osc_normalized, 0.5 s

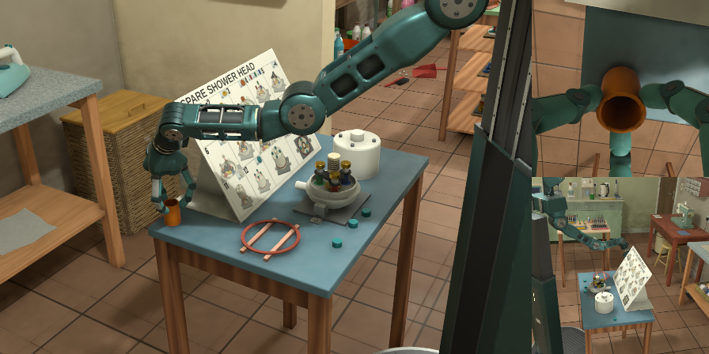R 617 -212 56, 0 0 -100, -49 87 0, 33, tips 0 -25 152, 22 13 152, -21 12 152. Base. Camera 573 986 766, -13 -87 -48, -99 17 -2

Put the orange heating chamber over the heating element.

[-0.018, 0.334, 0.168, -0.019, 0.028, 0.092, 0.75, 0.000, 0.000, 0.000, 0.000, 0.000, 0.000, 0.000, 0.000, 0.000, 0.000, 0.000, 0.000]
